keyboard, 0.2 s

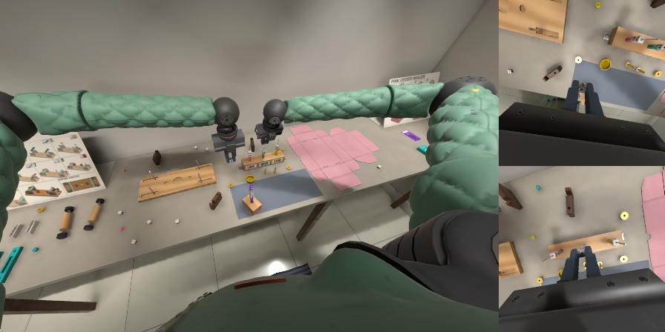R 75 530 611, -9 95 31, 96 0 29, 13. L -74 489 458, 0 100 0, 95 0 30, 13. Base. Head -17 49. Camera 695, 0 76 65, 100 0 0

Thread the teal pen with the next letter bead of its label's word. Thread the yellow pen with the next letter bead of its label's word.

R> f21 w1 x5 L> x5
